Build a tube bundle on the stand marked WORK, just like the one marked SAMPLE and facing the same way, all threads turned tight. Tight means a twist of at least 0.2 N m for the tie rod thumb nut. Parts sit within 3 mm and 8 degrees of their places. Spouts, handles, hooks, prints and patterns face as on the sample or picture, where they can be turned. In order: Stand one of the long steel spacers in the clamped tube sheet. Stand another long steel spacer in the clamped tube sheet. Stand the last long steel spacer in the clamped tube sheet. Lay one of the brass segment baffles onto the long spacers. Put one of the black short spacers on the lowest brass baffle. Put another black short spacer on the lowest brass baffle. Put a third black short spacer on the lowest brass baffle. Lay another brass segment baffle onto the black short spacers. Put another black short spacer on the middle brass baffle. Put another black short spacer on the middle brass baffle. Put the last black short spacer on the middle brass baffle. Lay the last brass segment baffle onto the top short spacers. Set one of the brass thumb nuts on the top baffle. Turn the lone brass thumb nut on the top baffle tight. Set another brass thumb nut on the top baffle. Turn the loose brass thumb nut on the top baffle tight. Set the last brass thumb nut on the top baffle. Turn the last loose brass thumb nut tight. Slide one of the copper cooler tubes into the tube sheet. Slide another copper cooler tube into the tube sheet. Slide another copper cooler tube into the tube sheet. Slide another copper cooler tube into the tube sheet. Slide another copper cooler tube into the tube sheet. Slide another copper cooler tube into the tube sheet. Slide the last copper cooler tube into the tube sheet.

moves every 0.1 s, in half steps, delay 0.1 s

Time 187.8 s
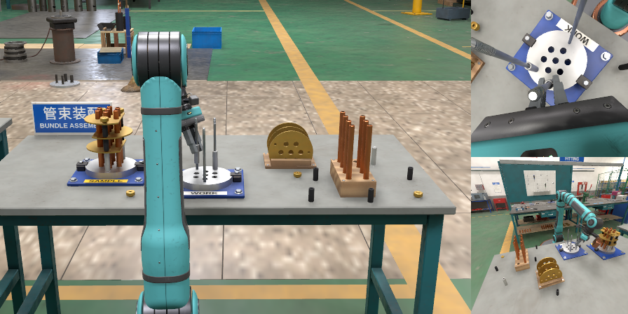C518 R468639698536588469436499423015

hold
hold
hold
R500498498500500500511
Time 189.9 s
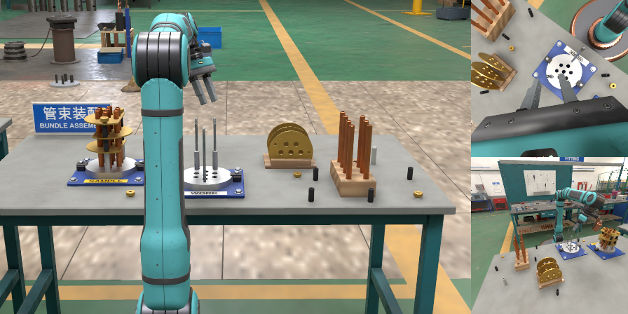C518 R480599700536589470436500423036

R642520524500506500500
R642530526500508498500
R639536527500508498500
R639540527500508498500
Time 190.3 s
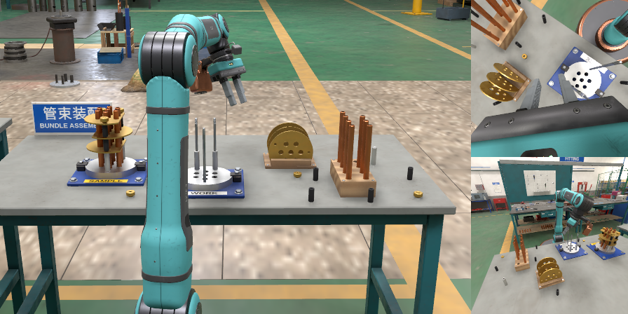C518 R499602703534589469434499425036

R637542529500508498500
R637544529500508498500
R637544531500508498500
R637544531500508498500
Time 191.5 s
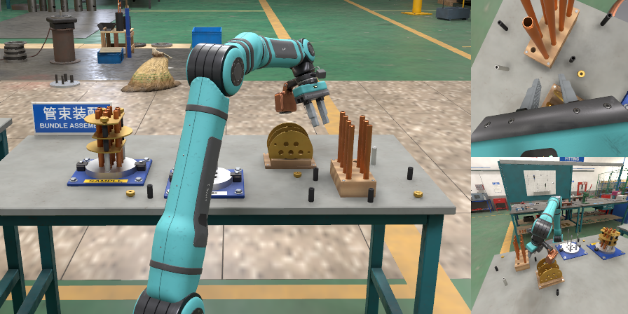C518 R567623720530588465424500435036

R634540535
R634540535
R634540535
R632542534
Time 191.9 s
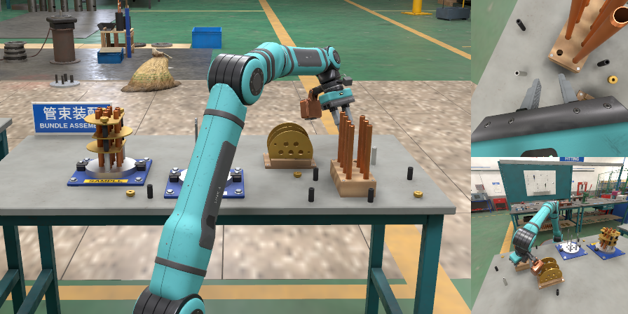C518 R589630726530588464423500436036

R626542531
R603538525
R574534516
R541522508
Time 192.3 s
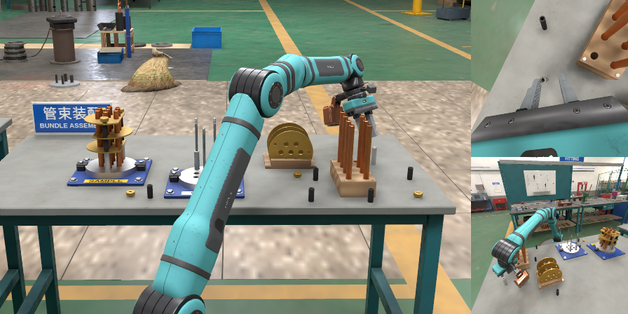C518 R608637731530588464423500436036

R518510501500500500500
hold
hold
R500498498
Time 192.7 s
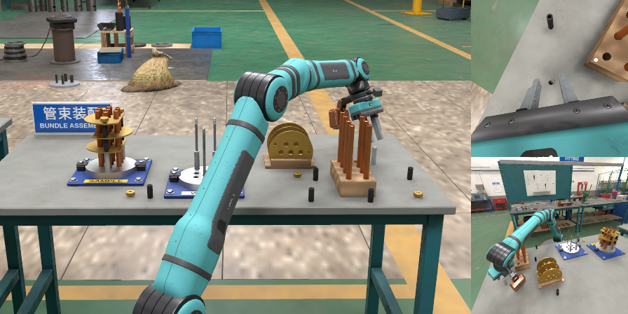C518 R611639732530588464424500436036

hold
R500500498
R498512498
R498528498
R498546500
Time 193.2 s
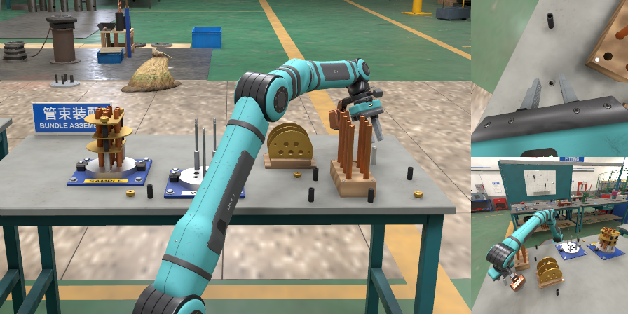C518 R611641732530588464424500436036

R498554500
R498548500
R498534498
hold
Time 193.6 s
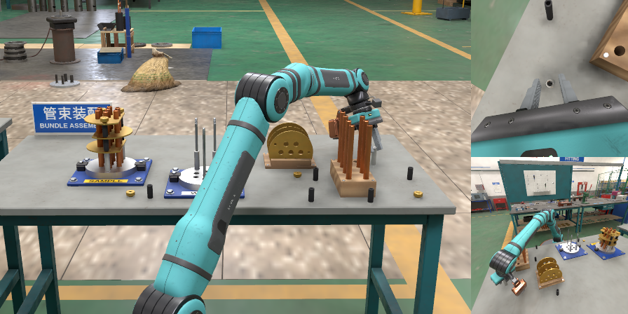C518 R611649732530588464424500436036

hold
R498500498
R498498498500500500464
hold
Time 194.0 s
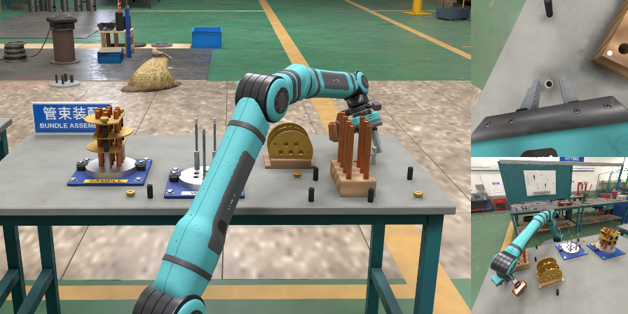C518 R611651732530588464424500436036

hold
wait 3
R491478494
R480460488
R452438475500506500500
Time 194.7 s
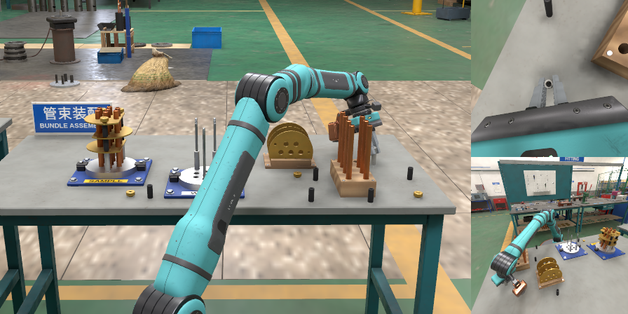C518 R611651732530588464424500436014

R422426461500512500500
R397424451500522500500
R382426444500532500500
R378434443500540500500
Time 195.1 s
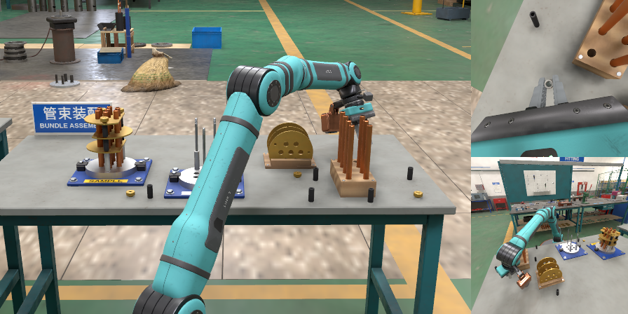C518 R601641727528588463420500440014

R378440443500548500500
R380446444500550500500
R380450444500552500500
R382452444500552502500
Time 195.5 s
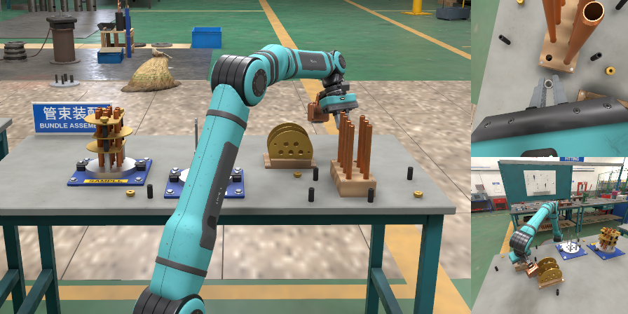C518 R582631719519588457408501460014

R382454444500552502500
R382456444500552502500
R380456446500552500500
R380458446500552500500
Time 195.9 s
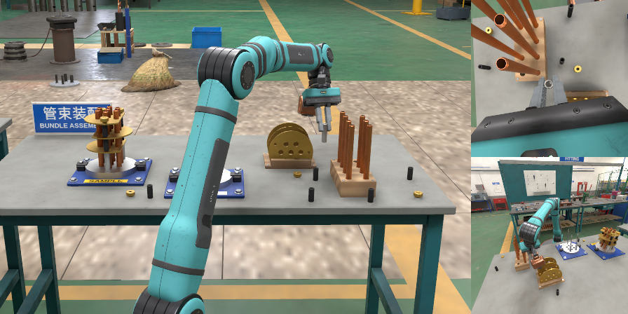C518 R564624710507588454401501487014

R380458446500552500500
R380460446500554502500
R380460446500554502500
R380460446500552502500
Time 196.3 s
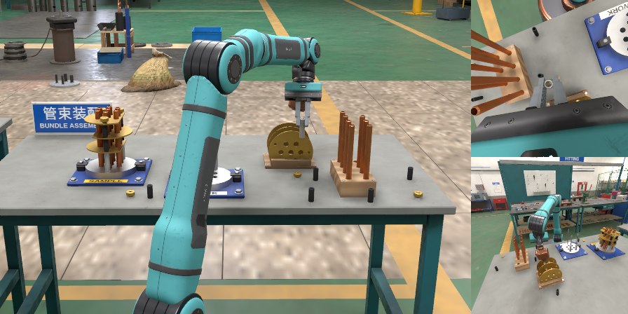C518 R545618702494588454401501515014

R382460446500552500500
R381460448500552500500
R381462448500552500500
R379462447502552502500
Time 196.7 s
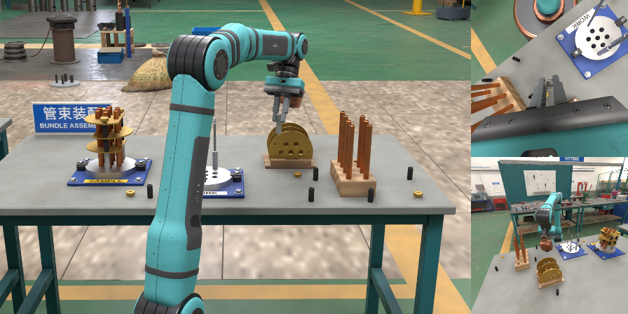C518 R529613695483588457408501539014

R381462448502552502500
R381460448500552502500
R379460447500552500500
R374458446500548500500
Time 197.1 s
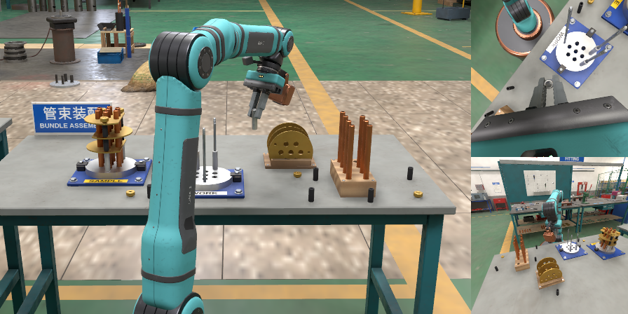C518 R508607686470588465425500566014

R370458442500544500500
R370458442500536502500
R377462441500528502500
R399478451
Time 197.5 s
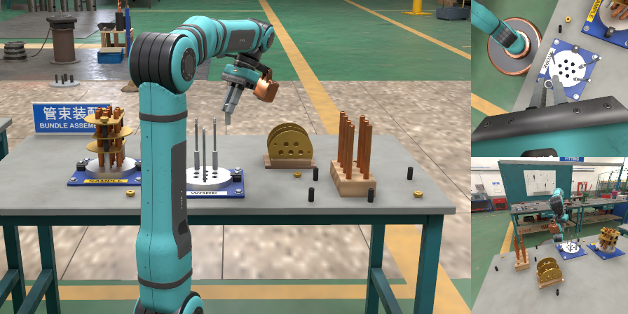C518 R487601678462589473443501582014

R425494464
R457504478502504500500
hold
hold
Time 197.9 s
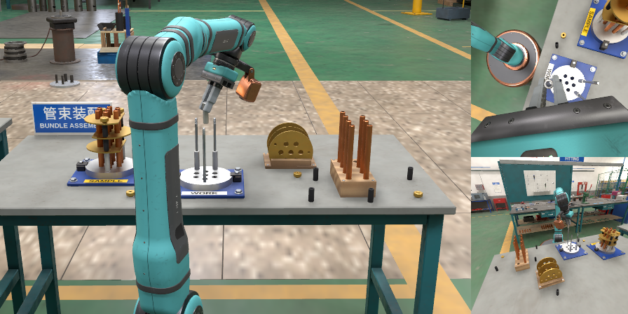C518 R475599672460588476449501586014

R496498497500500500500
R498498498
hold
hold
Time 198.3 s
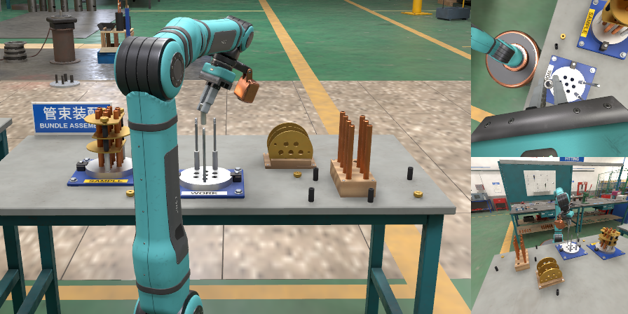C518 R473599671460588476450500586014

R500504498
R500512498
R500520500
R500528498
R498546498
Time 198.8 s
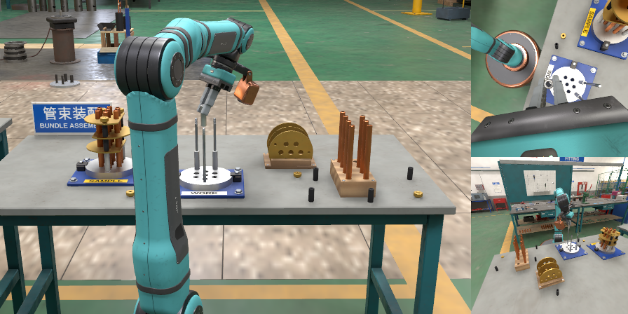C518 R473601671460588476450500586014

R499566496
R499592496
R499612496
R498628498
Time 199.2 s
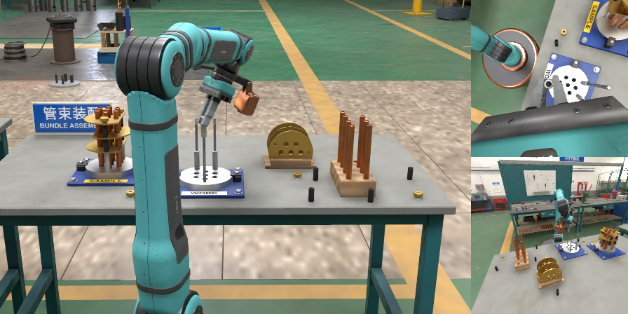C518 R473611671460588476450500586014

R498634498
R500626498
R500608498
R500580498
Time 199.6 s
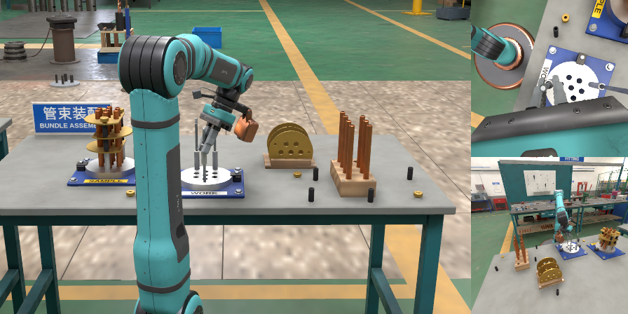C518 R473629671460588476450500586014

R500552498
R498528498
hold
hold
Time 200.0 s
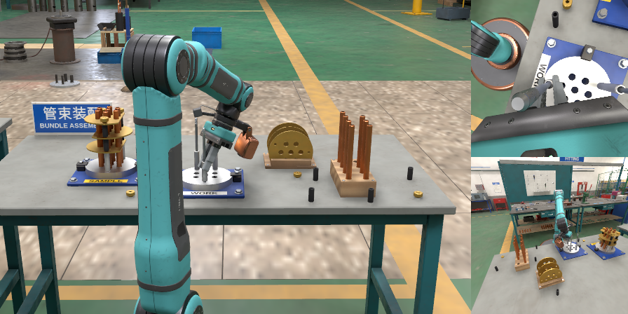C518 R473642671460588476450500586014

hold
hold
R500498498500500500512
hold
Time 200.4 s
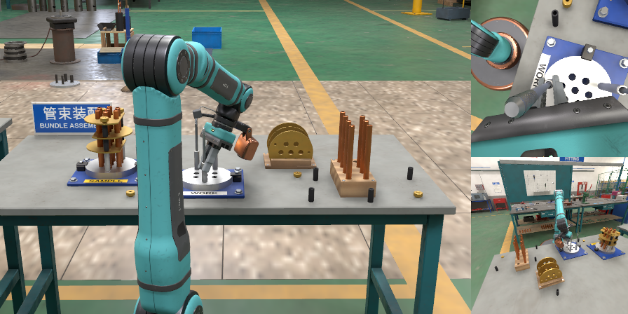C518 R473643671460588476450500586014

hold
hold
R498486498
R498466498
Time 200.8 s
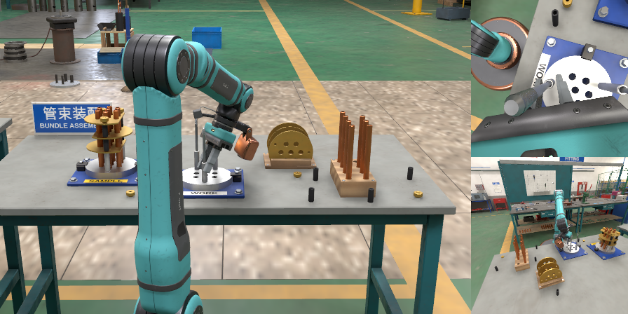C518 R473643671460588476450500586026

R498434498
R498398498
R498370498
R498356498
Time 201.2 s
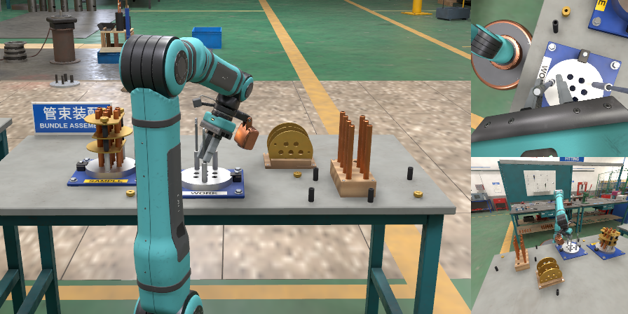C518 R473635671460588476450500586026

R500350498
R504346501
R523356510500500500497
R550374527500502500500
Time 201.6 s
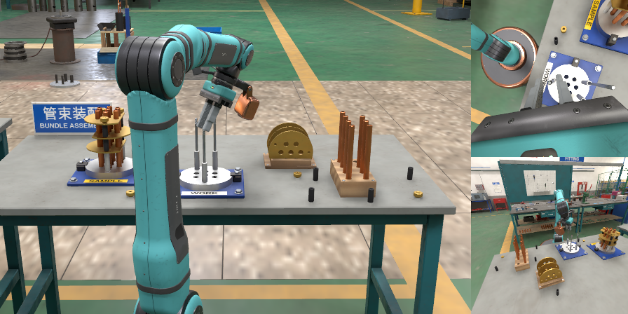C518 R473612671460589477450500586026

R578410549500508500500
R602450567500514500500
R614490580498520500500
R616518586498524498500
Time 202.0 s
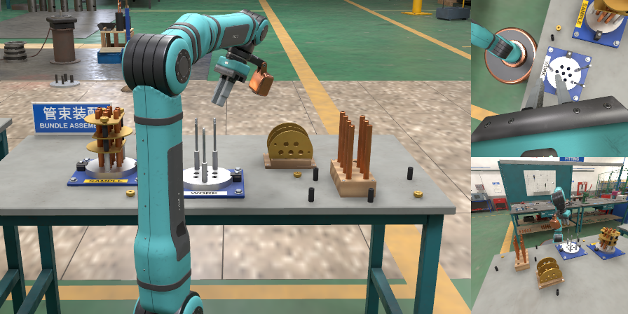C518 R483596678460589478453500588023

R616534590501528496500
R614544590501530496500
R612550590501530496500
R611554592501532496500
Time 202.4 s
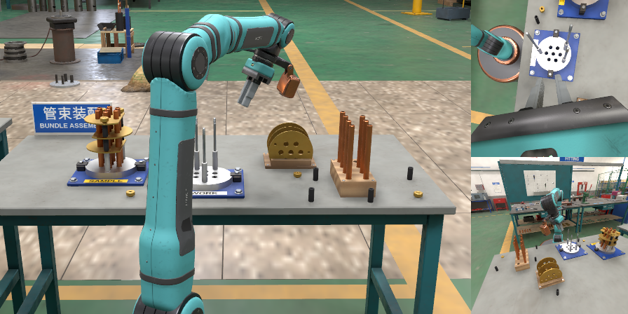C518 R504601694458589485468501595023

R611556592501532494500
R612556590503532494500
R610556587503530494500
R612558586501530496500
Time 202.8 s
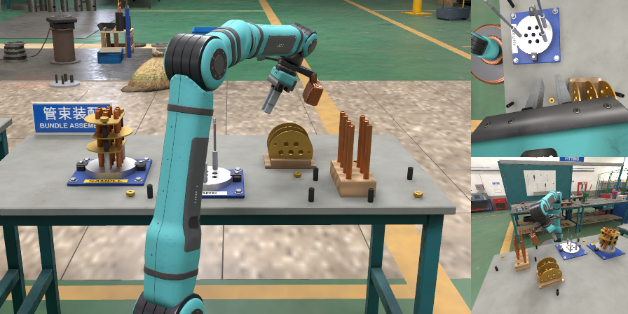C518 R522610708458590492484501599023

R613558584501528496500
R614558578501524496500
R600554565
R575548546502510498500
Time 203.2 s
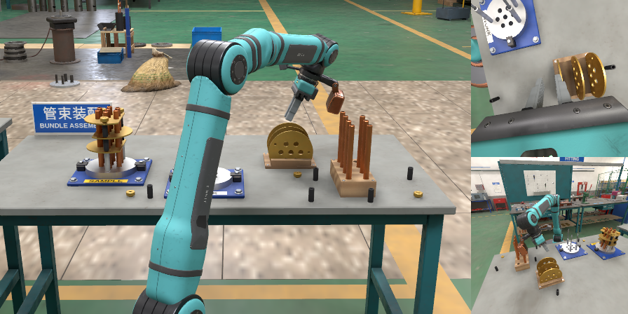C518 R540619722459591498499501600023

R548536527
R522520512
hold
hold
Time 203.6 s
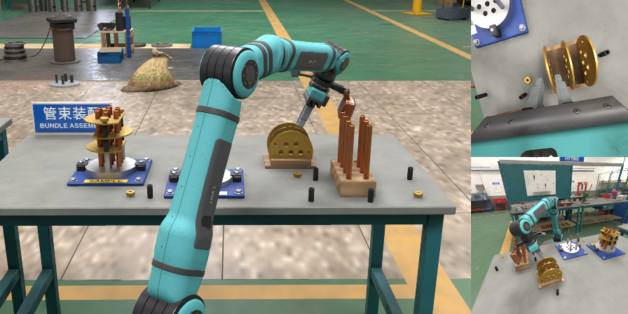C518 R548625727459591500502501600023

R500498498
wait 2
R492510497
R485526495
R476542496
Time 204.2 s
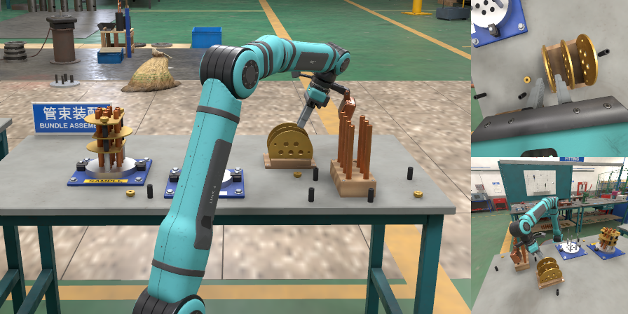C518 R548626727459591500502500600023

R474548495
R476542496
R482530497
R490518498
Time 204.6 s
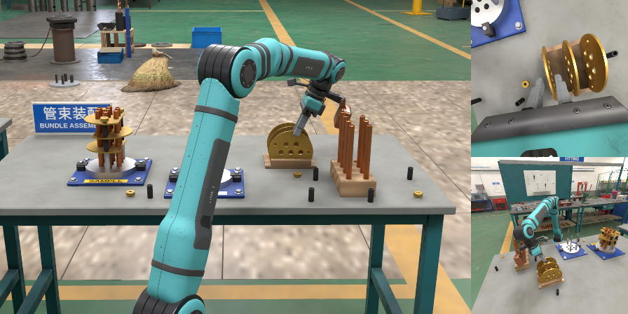C518 R544633726459591500502501600023

hold
hold
R498498498500500500477
hold
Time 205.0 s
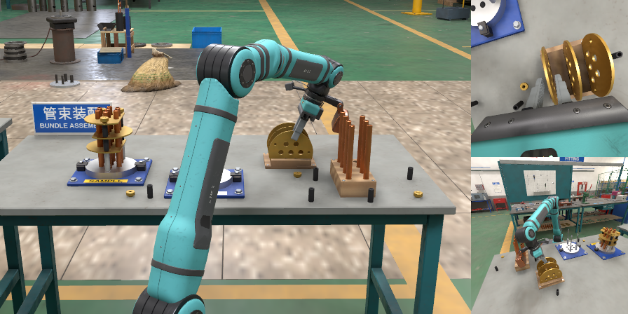C518 R543635726459591500502500600023

hold
hold
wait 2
R499476496
R499452496
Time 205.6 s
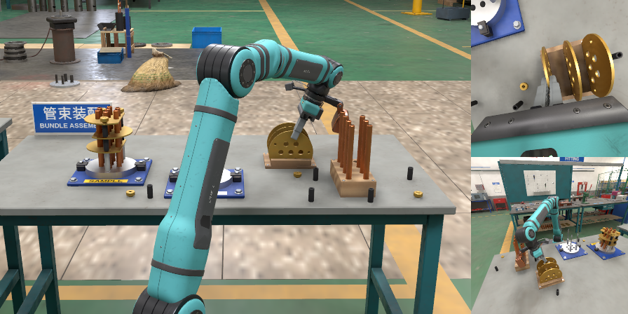C518 R543635726459591500501500600004

R497412495500498498500
R495384493498494498500
R488376488499482494500
R481386482499468492500
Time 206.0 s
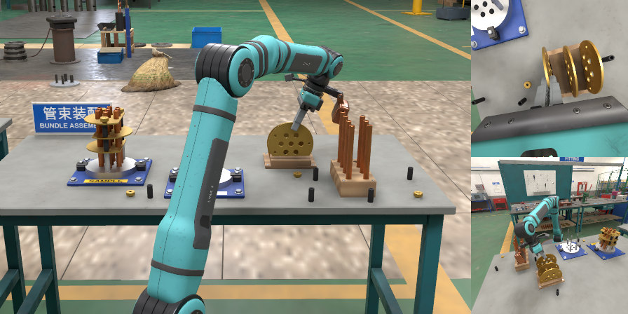C518 R543628726460591500501500600004

R477406480502458490500
R476424477502452490500
R476440477500450490500
R478450478500450490500
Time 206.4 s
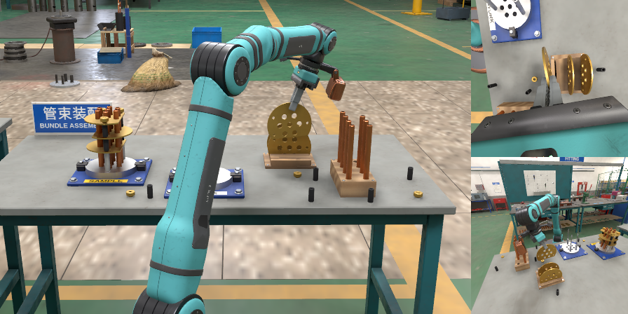C518 R540611724465593493484501599004

R480458478498450489500
R480462478498450491500
R480466478498450491500
R479468480497450493500
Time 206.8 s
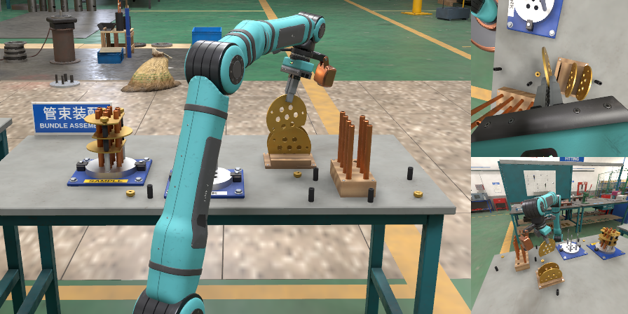C518 R537604721473595484458503591004

R479470480497450493500
R479470480495450493500
R479472480495450493500
R479472480495450495500
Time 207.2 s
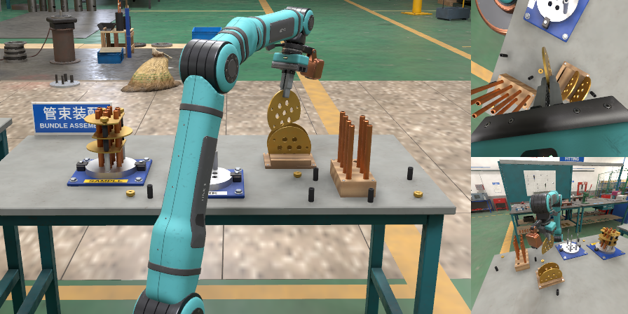C518 R534600718483596476435507575004

R480474478493450495500
R480476478492452497500
R478476478491452496500
R478476478491452496500
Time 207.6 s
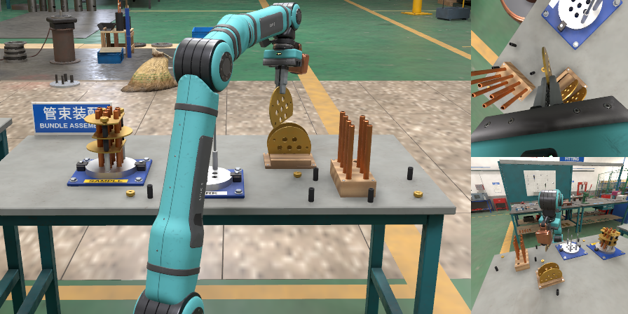C518 R531596715495595469415512551004

R475476479491450496500
R475478479491450496500
R475478479489450496500
R475480479489452496500
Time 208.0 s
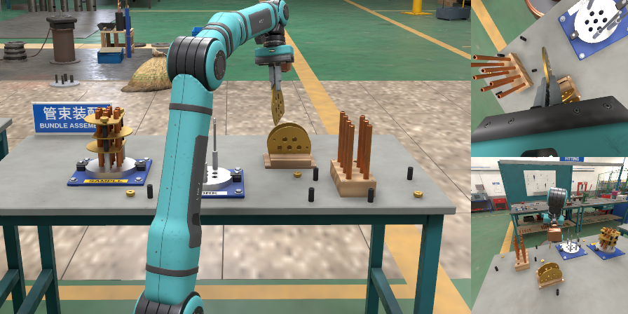C518 R527593711506593464405516526004

R475480479488452498500
R475482479486452497500
R475482479486452497500
R475484479484452497500
